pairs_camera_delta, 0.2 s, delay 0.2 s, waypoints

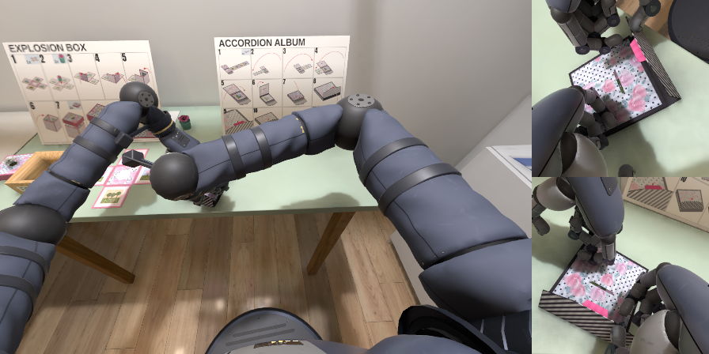R -155 48 532, -18 64 74, 31 -68 66, 4, tips 18 33 107, 18 61 107, 6 44 74, -10 40 66, -21 39 60. L -238 -15 606, -28 57 77, -94 -32 -11, 27, tips 17 -18 106, 16 -76 107, 6 -44 74, -10 -40 66, -21 -39 60. Head -10 50. Camera 469, 0 -65 -76

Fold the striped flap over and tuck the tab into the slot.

R: position x=-3 y=+1 z=-1 rotation rx=-0.1 ry=+0.0 rz=+0.0 grip=-2 thumb thumb_x=+0 thumb_y=+0 thumb_z=+0 index index_x=+0 index_y=-5 index_z=+0 middle middle_x=+0 middle_y=+0 middle_z=+1 ring ring_x=+0 ring_y=+0 ring_z=+0 little little_x=+1 little_y=+0 little_z=-1 | L: position x=-2 y=+5 z=+7 rotation rx=-0.1 ry=-1.2 rz=+0.4 grip=+4 thumb thumb_x=+0 thumb_y=+0 thumb_z=+0 index index_x=-1 index_y=-6 index_z=+3 middle middle_x=+0 middle_y=+0 middle_z=+0 ring ring_x=+0 ring_y=+0 ring_z=+0 little little_x=+0 little_y=+0 little_z=+0
